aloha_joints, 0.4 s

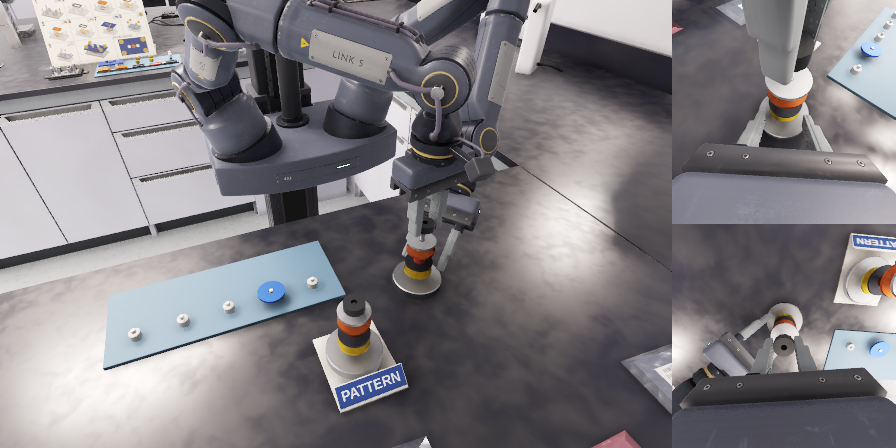R joints -17 60 25 61 -39 77 -142, 552 46 132, 0 0 -100, 14 -99 0, 29. L joints 15 47 16 108 82 12 -146, 537 66 38, 43 -61 -67, -82 -57 0, 53. Torso joints 535. Base. Camera 961 -252 528, -73 27 -63, 37 93 -3
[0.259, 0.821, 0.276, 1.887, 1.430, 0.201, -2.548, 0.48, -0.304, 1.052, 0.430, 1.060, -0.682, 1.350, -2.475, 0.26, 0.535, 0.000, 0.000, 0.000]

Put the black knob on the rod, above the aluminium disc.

[0.259, 0.821, 0.276, 1.887, 1.430, 0.201, -2.548, 0.48, -0.298, 1.062, 0.425, 1.077, -0.688, 1.325, -2.468, 0.18, 0.535, 0.000, 0.000, 0.000]
